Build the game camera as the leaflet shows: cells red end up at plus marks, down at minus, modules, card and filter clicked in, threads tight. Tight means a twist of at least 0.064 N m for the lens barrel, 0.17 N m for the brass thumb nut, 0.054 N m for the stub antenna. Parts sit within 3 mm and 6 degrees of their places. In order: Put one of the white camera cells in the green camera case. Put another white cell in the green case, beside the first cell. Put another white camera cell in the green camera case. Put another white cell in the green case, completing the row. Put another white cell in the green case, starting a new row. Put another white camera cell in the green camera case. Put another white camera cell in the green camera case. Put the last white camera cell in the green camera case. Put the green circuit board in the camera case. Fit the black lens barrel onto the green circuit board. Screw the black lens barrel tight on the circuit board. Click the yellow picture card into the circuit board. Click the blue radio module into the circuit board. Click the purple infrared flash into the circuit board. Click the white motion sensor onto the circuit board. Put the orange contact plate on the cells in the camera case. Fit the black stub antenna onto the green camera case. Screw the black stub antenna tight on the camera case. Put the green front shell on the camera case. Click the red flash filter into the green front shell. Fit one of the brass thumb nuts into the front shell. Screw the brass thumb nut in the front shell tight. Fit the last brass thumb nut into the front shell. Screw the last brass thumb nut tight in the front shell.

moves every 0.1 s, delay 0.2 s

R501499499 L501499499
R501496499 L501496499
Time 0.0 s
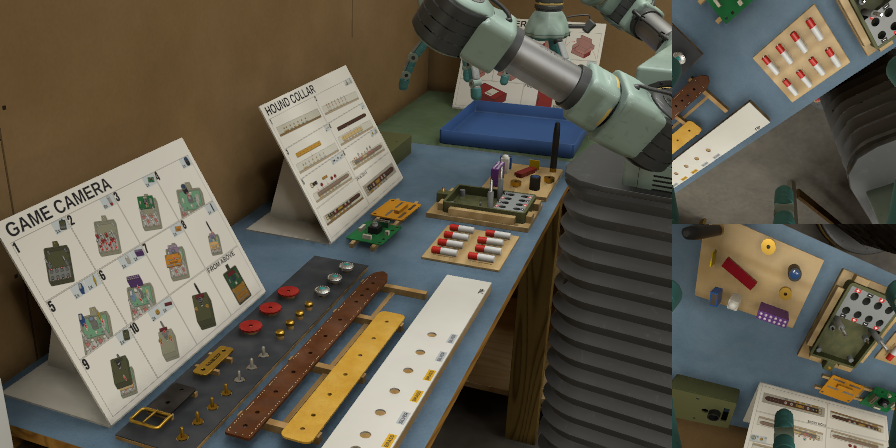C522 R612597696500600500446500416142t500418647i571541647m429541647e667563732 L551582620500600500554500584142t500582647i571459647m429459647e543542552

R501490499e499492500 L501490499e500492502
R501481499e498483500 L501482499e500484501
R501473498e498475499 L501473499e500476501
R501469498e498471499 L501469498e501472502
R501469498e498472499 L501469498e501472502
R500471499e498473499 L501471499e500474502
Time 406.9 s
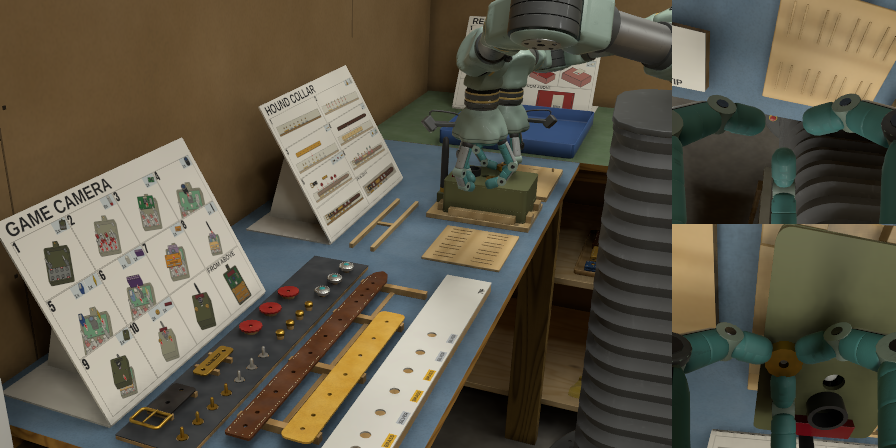C522 R589641670499600501430500428019t500482631i515509631m484508631e625588730 L563624598501600501467500594029t500523633i520489633m481489633e572537534

R501499500500467500500
R501498500500450500500
R501498500500438500500
R502498500500435500500
R502498500500434500500
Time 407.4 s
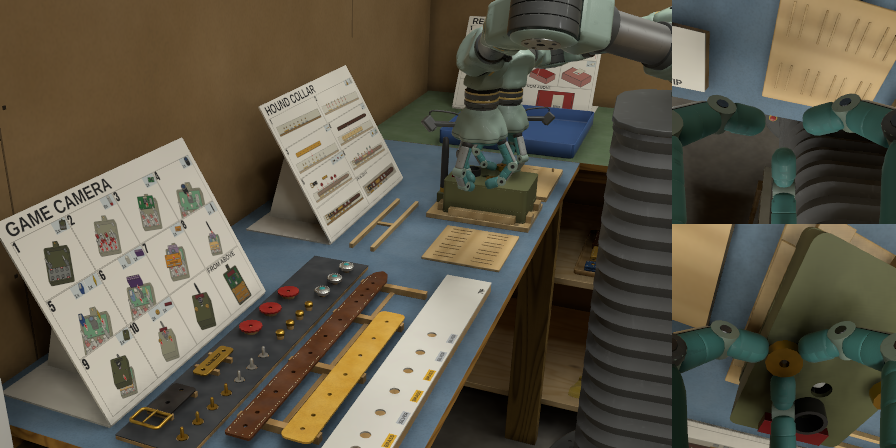C522 R589641670499600500451500413024t500480631i517510632m482509632e625585730 L563624598501600500467500594029t500523633i520489633m481489633e572537534

R502498500500434500500
R501498500500434500500
R501499500500434500500
R501499500500434500500m500501500
R501498500500434500500t500500501i501501501
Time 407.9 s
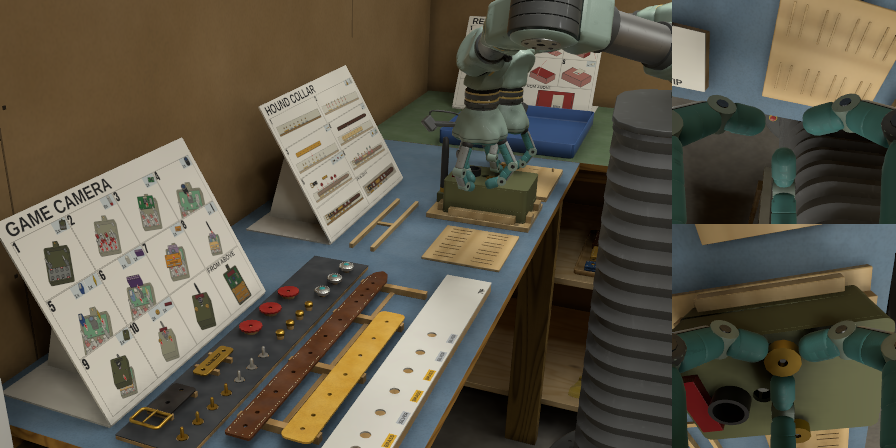C522 R589640670499600500555500416025t500479631i517510632m482509632e623575731 L563624598501600500467500594029t500523633i520489633m481489633e572537534

R501498500500434500500m500501501
R501498500500434500500t500499501
R501499500500434500500
R501499500500434500500
R501499500500434500500
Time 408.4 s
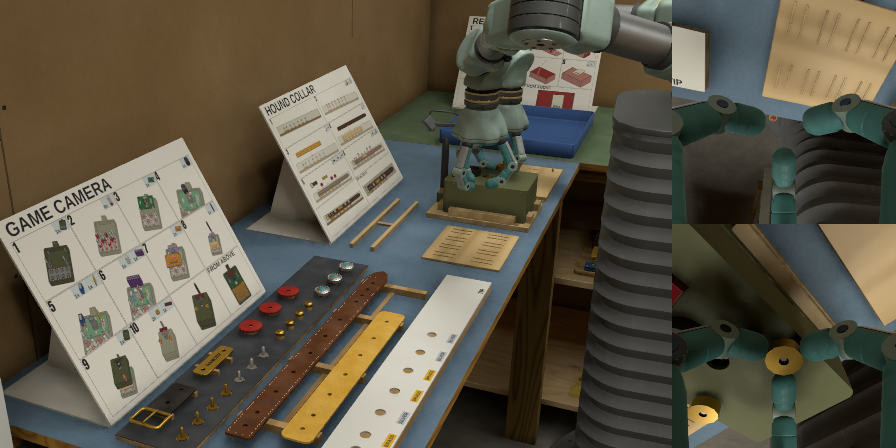C522 R589640670500600500600500502026t500479632i518511633m482511632e622566730 L563624598501600500467500594029t500523633i520489633m481489633e572537534

R502499500500434500500
R501498500500434500500
R502499501500434500500
R501499501500434500500
R501499501500434500500
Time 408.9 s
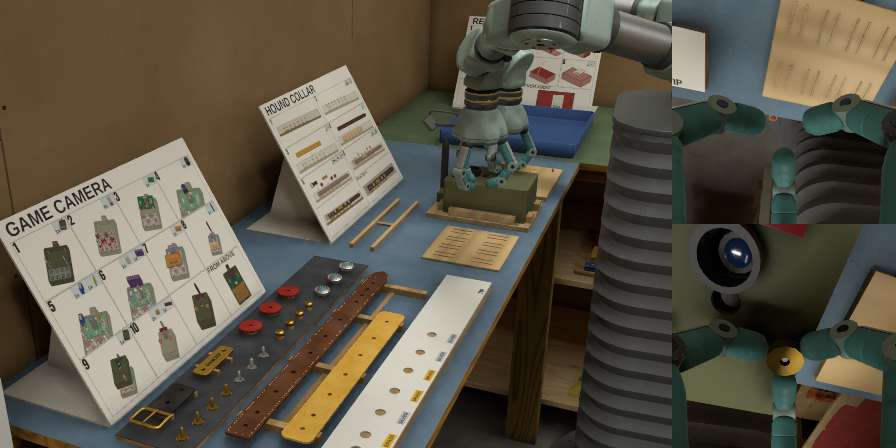C522 R589640670500600500552499586026t500478633i518511633m482511633e620558728 L563624598501600500467500594029t500523633i520489633m481489633e572537534

R501498500500434500500m499500500
R501498500500434500500
R502499500500434500500
R502499500500434500500
R502499500500433500500
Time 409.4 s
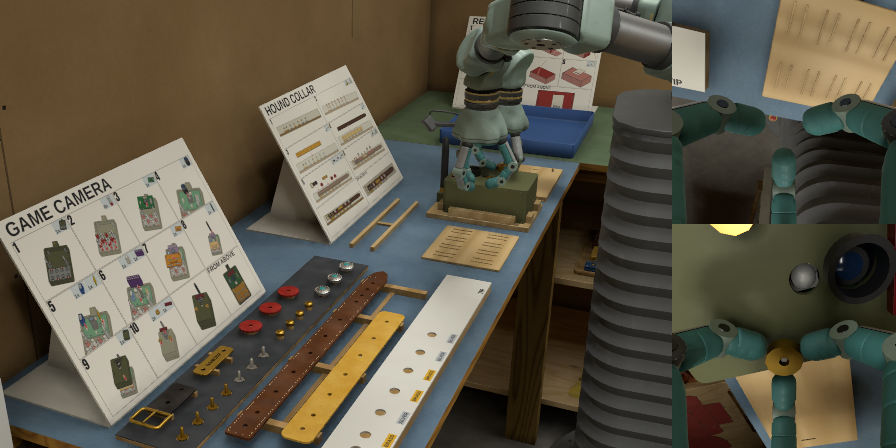C522 R589640670500600501455499589027t500478633i518511633m481511633e619551726 L563624598501600500467500594029t500523633i520489633m481489633e572537534

R501498500500436500500t500504500i496498500m504498500
R501499500500452500500t500505500i496497500m505498500
R501499501500470500500t500505500i496497500
R502499500500486500500t500501500i500500499m500500499
Rt500504497i493495495m507496495
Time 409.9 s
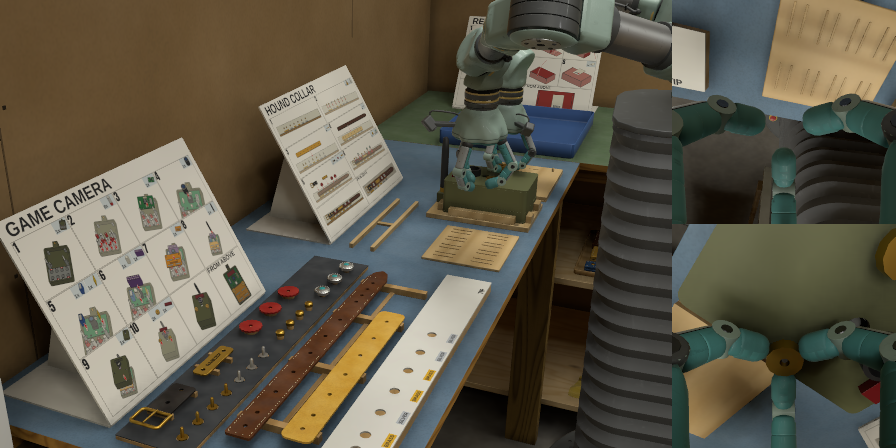C522 R589640670499600501401499515022t500481633i516510633m483510633e618546723 L563624598501600500467500594029t500523633i520489633m481489633e572537534

Rt500509493i486491489m514492489
R501499501t500513490i481489484m520489484
Rt500512491i482490485m519489485
R501498501500503500500t500512492i482490486
R501499501500518500500
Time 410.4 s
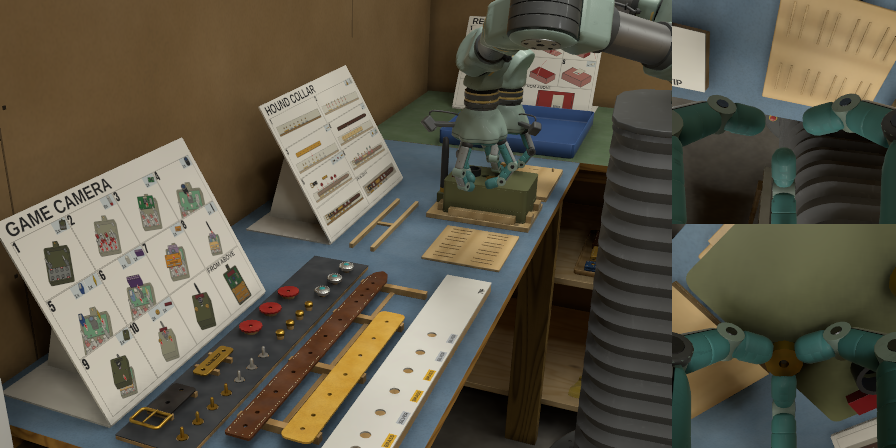C522 R589641670499600501400499502019t500483632i515508632m484509632e618545723 L563624598501600500467500594029t500523633i520489633m481489633e572537534

R501499501500536500500m518489486
R501500501500549501500i481491486
R502500501500553501500
R502500501500553501500
R502500501499554500500
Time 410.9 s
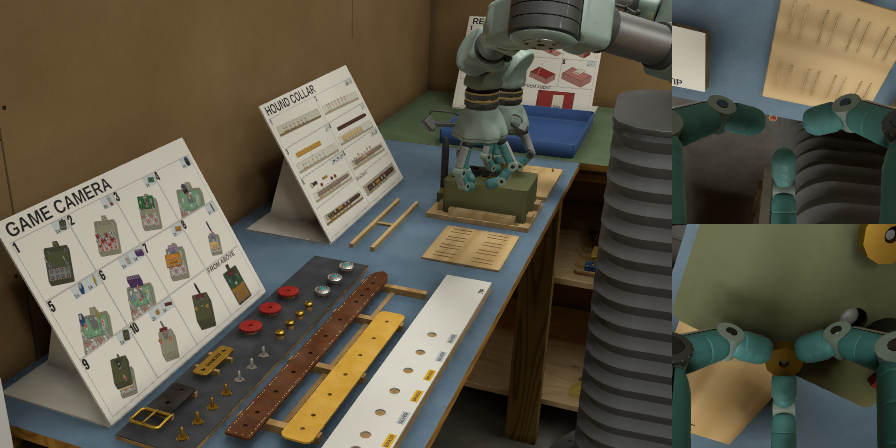C522 R589641670500600501410499544019t500483632i515508632m485509632e618547724 L563624598501600501467500594029t500523633i520489633m481489633e572537534

R502500501499554500500
R502500501500554500500
R502500501500553500500
R502500501500553500500
R502500501500554500500
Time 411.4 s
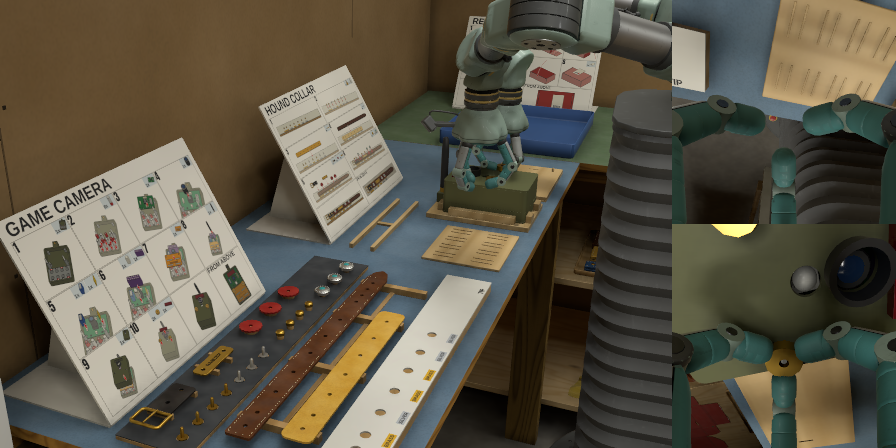C522 R589641670500600501470499595019t500483632i515508632m485509632e619553726 L563624598501600501467500594029t500523633i520489633m481489633e572537534

R502500500500554500500
R503500500500554500500
R503500500500553500500
R503500500500552500500
R503500500500544500500
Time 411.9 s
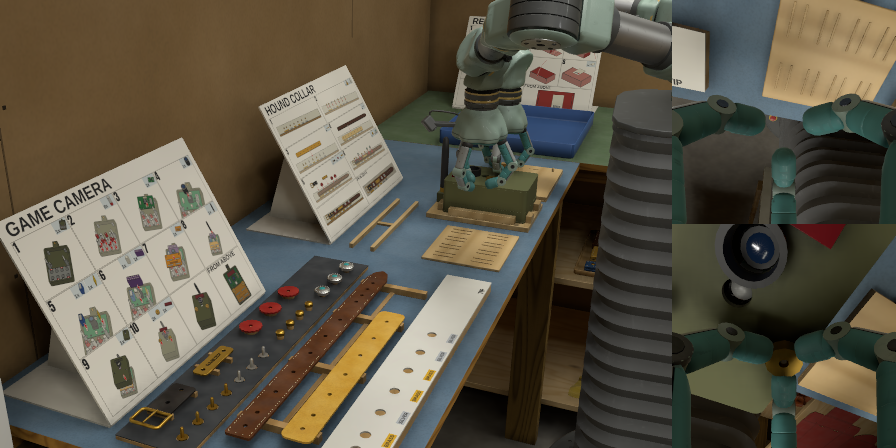C522 R588641670500600500542500591019t500483632i515508632m484509632e620558728 L563624598501600501467500594029t500523633i520489633m481489633e572537534

R503500500500534500500
R502500500500527500500
R502500500500524500500i481492486
R502500500500524500500
R502500499500524500500
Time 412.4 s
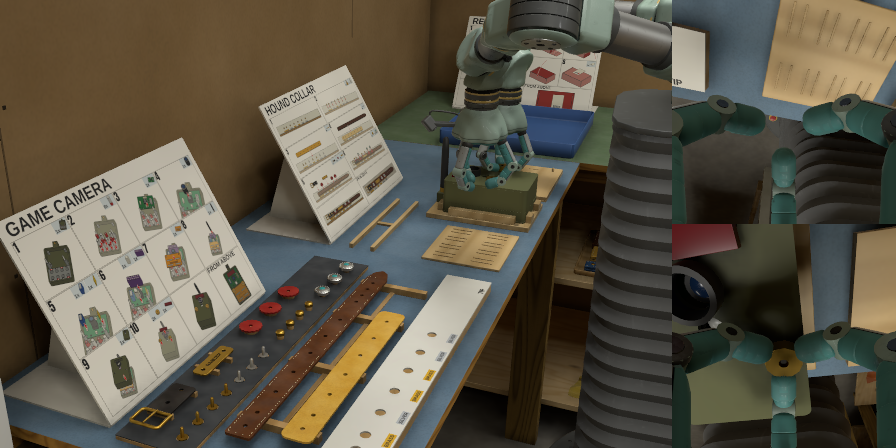C522 R589641670500600500590500544019t500483632i515508632m484509632e621563730 L563624598501600501467500594029t500523633i520489633m481489633e572537534

R502500499500524500500
R502500499500524500500
R502500499500524500500
R502500499500524500500
R502500499500524500500
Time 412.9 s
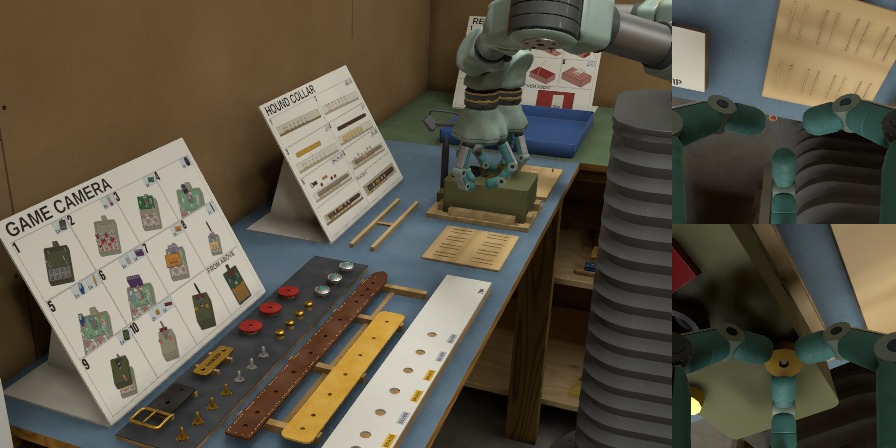C522 R589641670500600500600500509019t500483632i515508632m484509632e622566730 L563624598501600500467500594029t500523633i520489633m481489633e572537534

R502499499500524500500
R502499499500523500500
R502500499500523500500
R502500499500524500500
R502500499500524500500
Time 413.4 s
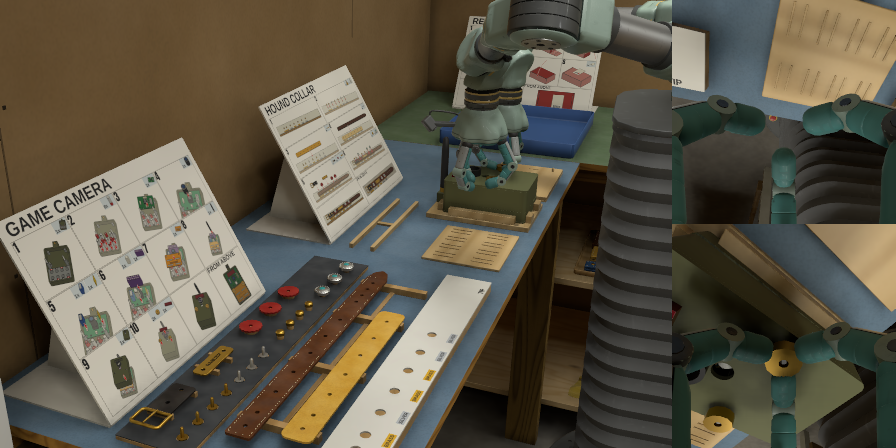C522 R589641670500600500596500472019t500483632i515508632m484509632e622570731 L563624598501600500467500594029t500523633i520489633m481489633e572537534

R502499499500524500500
R502500499500524500500
R501500499500524500500
R501500499500524500500
R501499499500524500500
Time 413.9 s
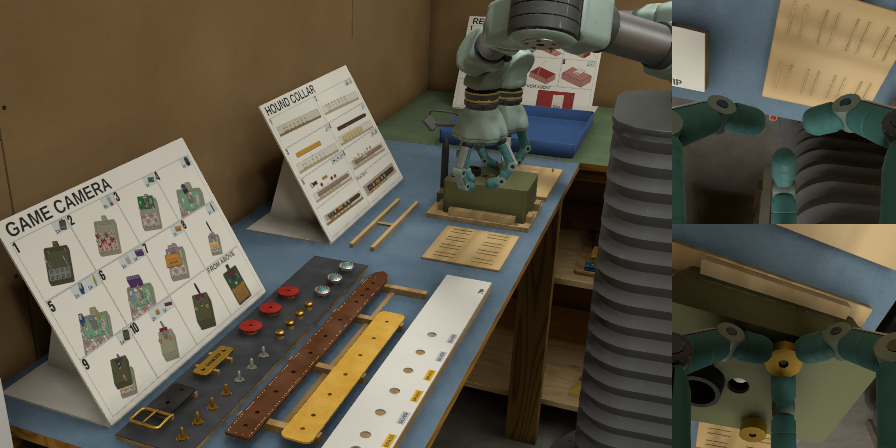C522 R589641670500600500579500439019t500483632i515508632m484509632e623573731 L563624598501600500467500594029t500523633i520489633m481489633e572537534

R501500500500524500500
R501500500500524500500
R501500500500524500500t500511492i482494488m517490487
R501500500500524500500t500512491i481493486m519489485
R501499500500524500500
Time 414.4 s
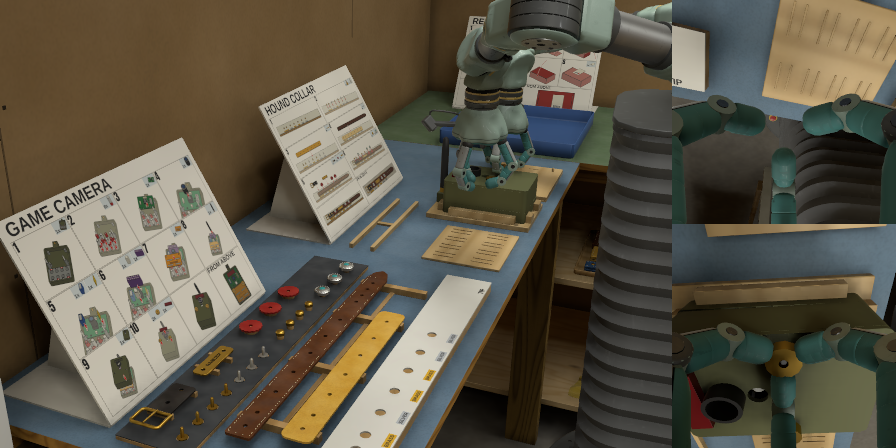C522 R589641670500600500551500414019t500483632i515509632m484509632e623576731 L563624598501600500467500594029t500523633i520489633m481489633e572537534

R501499500500524500500
R501500500500524500500
R501500500500524500500t500509494i485495491m514491490
R501500500500524500500
R501499500500524500500t500510493i483494489m516490488
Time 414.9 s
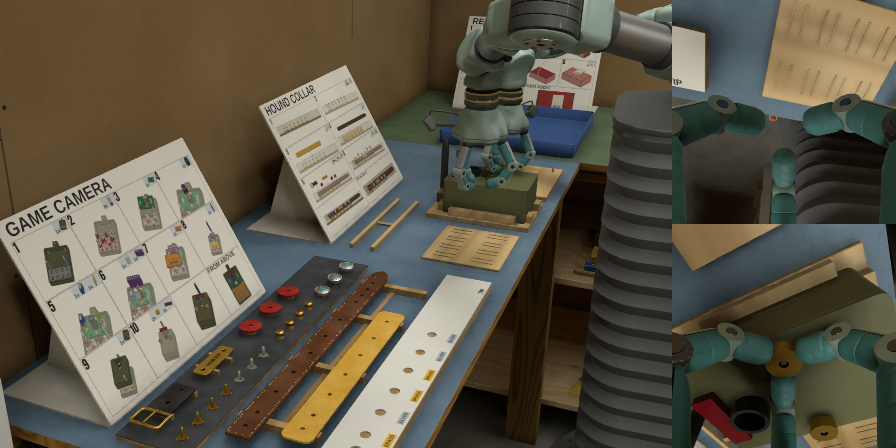C522 R589641670500600500517500401019t500483632i515509632m484509632e624580731 L563624598501600500467500594029t500523633i520489633m481489633e572537534

R501500500500524500500t500512492i481493487m518489486
R501500500500524501500t500512491i480493486m518489485
R501500500500523501500
R502499500500519500500
R502499500500514500500
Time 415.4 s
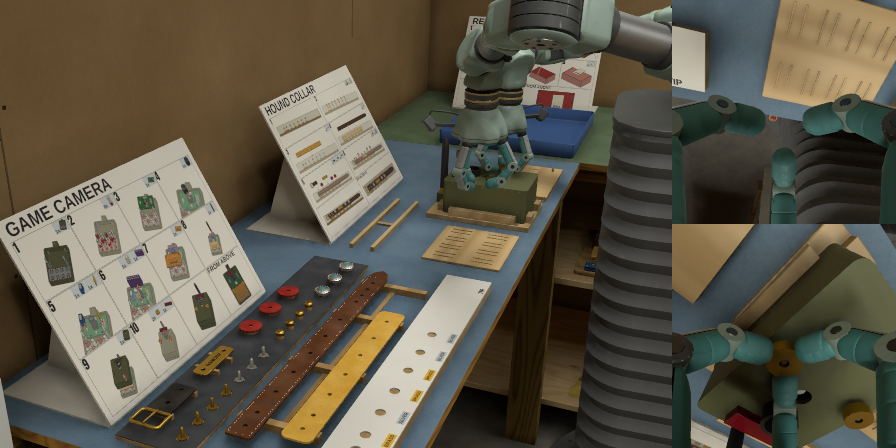C522 R589641670499600500480500402018t500483631i515508632m485510632e624583731 L563624598501600500467500594029t500523633i520489633m481489633e572537534

R502499501500510500500
R502500500500509500500t500512492i480494486m516486486
R502500501499508500500
R502500500499508499500i483491487
R502499501499508499500
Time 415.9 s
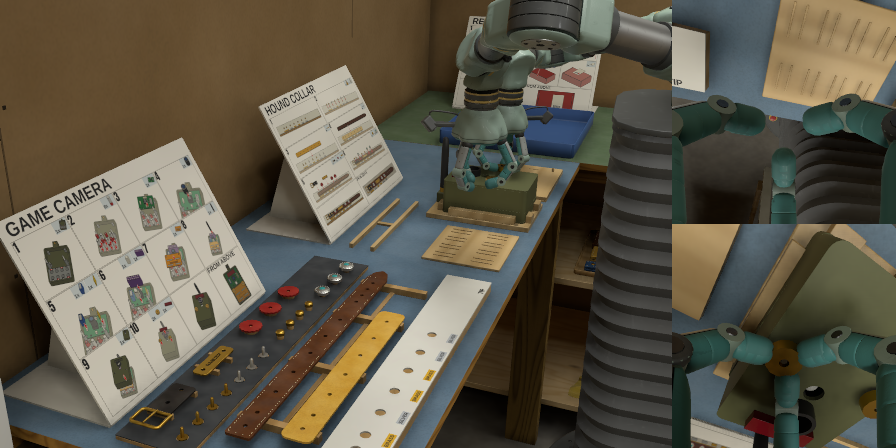C522 R589641670499600501462500408018t500483631i513511632m486511632e625585730 L563624598501600501467500594029t500523633i520489633m481489633e572537534

R502500500500509500500
R502500500500509500500
R502500500500509500500
R502500500500509500500
R502500500500509500500i483490487m515485486
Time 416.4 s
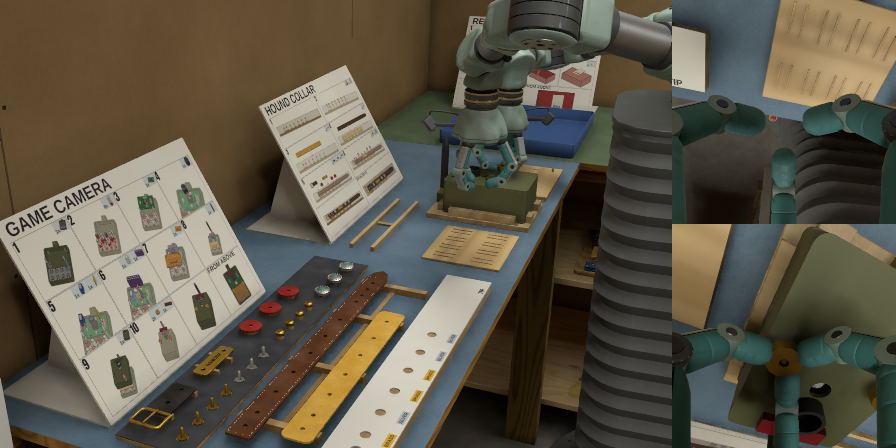C522 R589641670499600500451500413018t500483631i513511632m486511632e625587730 L563624598501600501467500594029t500523633i520489633m481489633e572537534

R501499500500498500500
hold
hold
hold
Ri485489487m515485486
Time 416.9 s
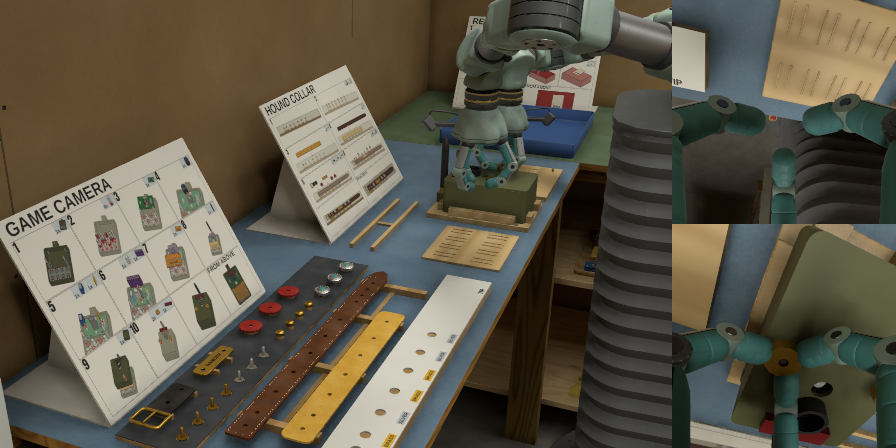C522 R589641670499600501448500414018t500483631i513510632m486510632e625587730 L563624598501600501467500594029t500523633i520489633m481489633e572537534

R501499501499504500500
R501499501499514500500
R502499501500521500500
R502499501500517500500
R502499501500509500500
Rm513484486
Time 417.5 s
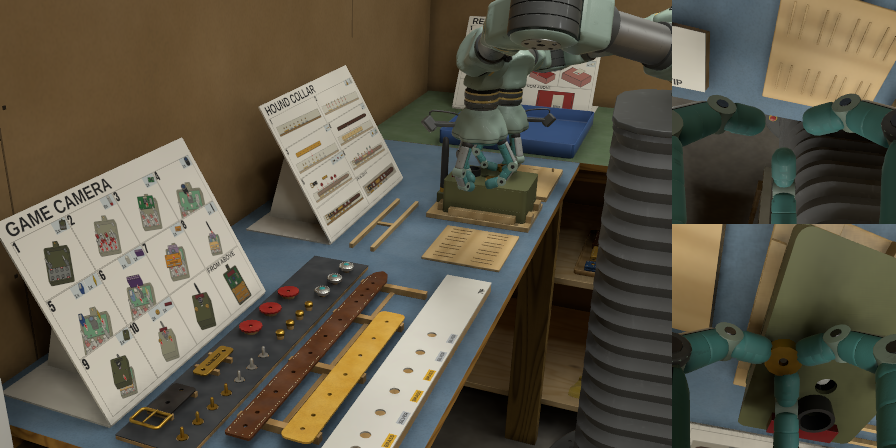C522 R588641670499600500442500419018t500482632i513509632m487510632e625588730 L563624598501600501467500594029t500523633i520489633m481489633e572537534

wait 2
Rt500509494i488494492m510491492
Rt500502499i497498499m502497499
Rt500499500i501500500m499500500
Rt500497500i501501500m498501500
Rt500497500i502501500m497501500
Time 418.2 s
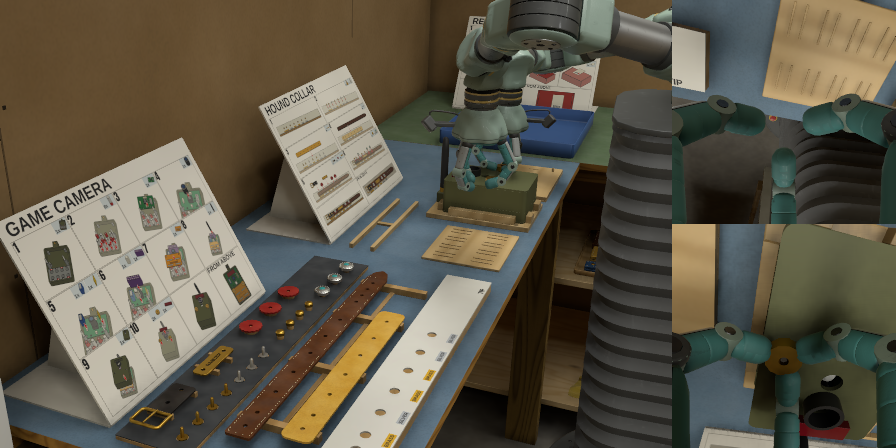C522 R588641670499600501433500425019t500482632i515509632m487511632e625589729 L563624598501600501467500594029t500523633i520489633m481489633e572537534

hold
hold
hold
R501496500
R502487501500499500500
R504477505500495500500t500495500i505503500m495503500
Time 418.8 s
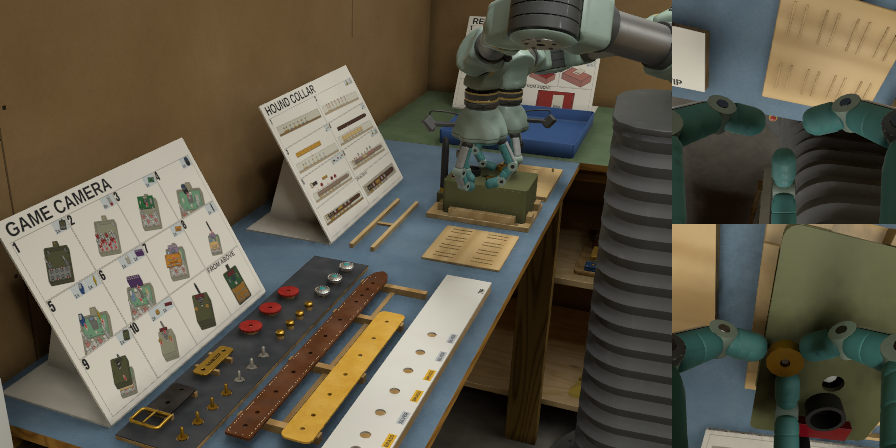C522 R589641670499600501433500426025t500479632i517510633m484512632e625589730 L563624598501600500467500594029t500523633i520489633m481489633e572537534

R510472517500485500500t500489502i511506501m489505501
R517472530500474500500m489505502
R523474543500460500500
R527476550499451499500m496501501
R529478554499447499500t500499500m498500500
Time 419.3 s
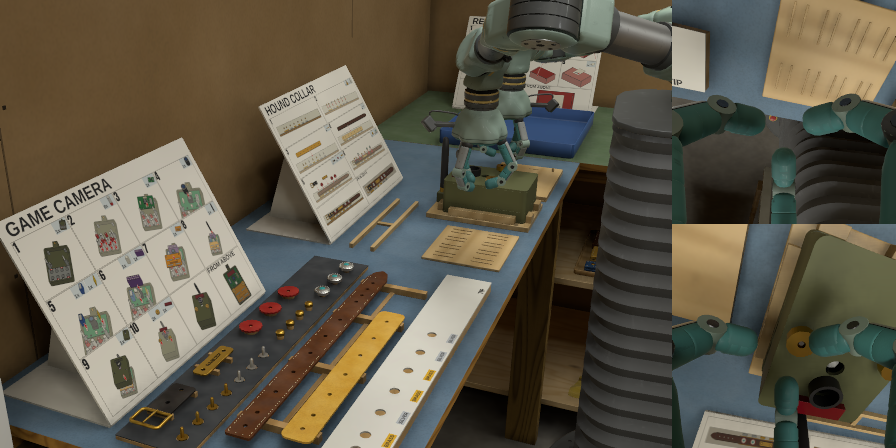C522 R591633675499600501445500417043t500470633i525515633m476516633e628582734 L563624598501600501467500594029t500523633i520489633m481489633e572537534

R528480553500449499500
R524482546500460499500
R519486535500472499500
R511491519
R505496507500494500500
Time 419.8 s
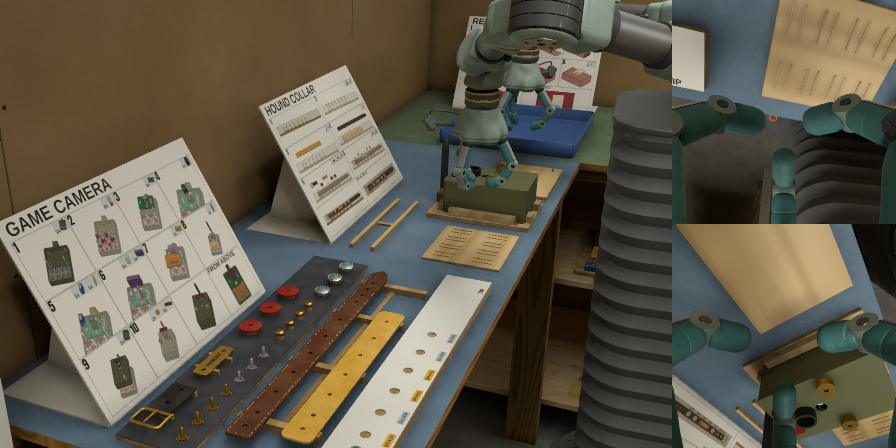C522 R603624697500600500515500401049t500467634i528516634m472517634e648568751 L563624599501600500467500594029t500523633i520489633m481489633e572537534

hold
hold
hold
hold
hold
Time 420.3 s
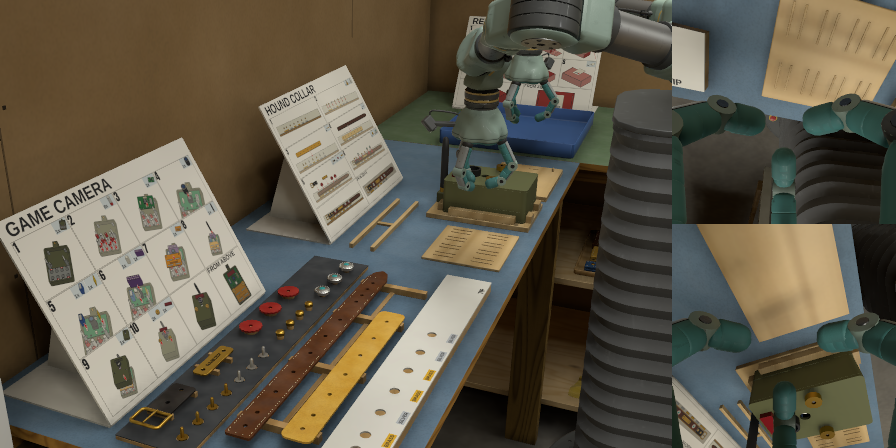C522 R605622702500600499527499404049t500467634i528516634m472517634e653566754 L563624598501600500467500594029t500523633i520489633m481489633e572537534

hold
hold
hold
hold
hold
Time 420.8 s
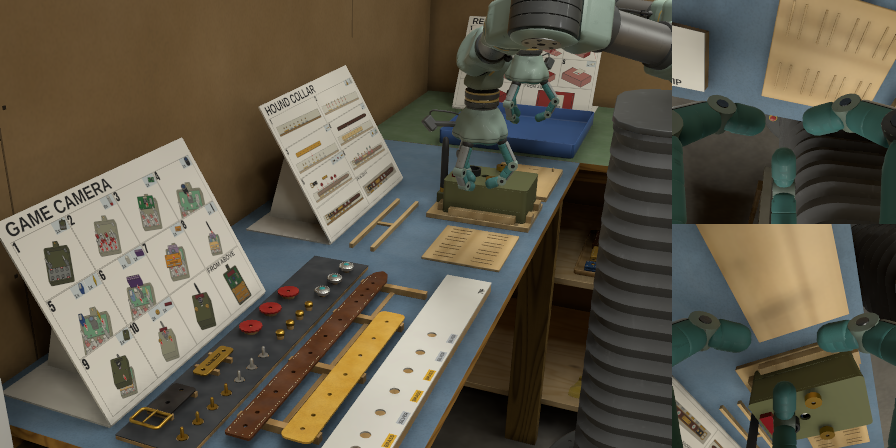C522 R605622702500600499527499404049t500467634i528516634m472517634e653566754 L563624599501600500467500594029t500523633i520489633m481489633e572537534

hold
hold
hold
hold
hold
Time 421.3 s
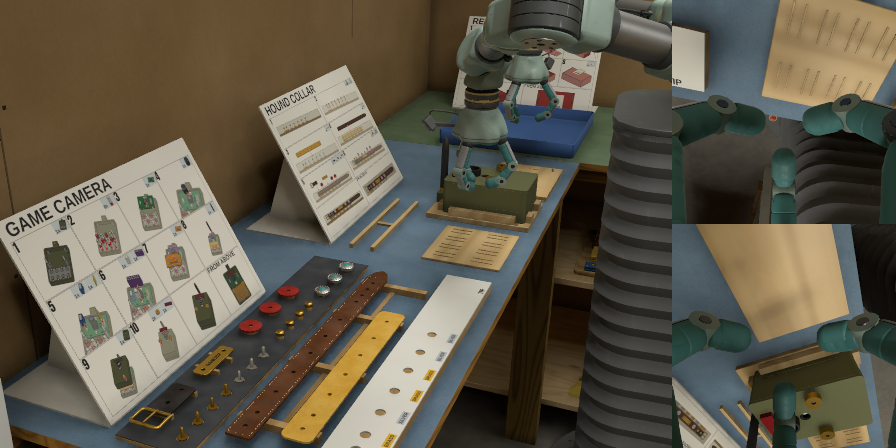C522 R605622702500600499527499404049t500467634i528516634m472517634e653566754 L563624599501600500467500594029t500523633i520489633m481489633e572537534

done
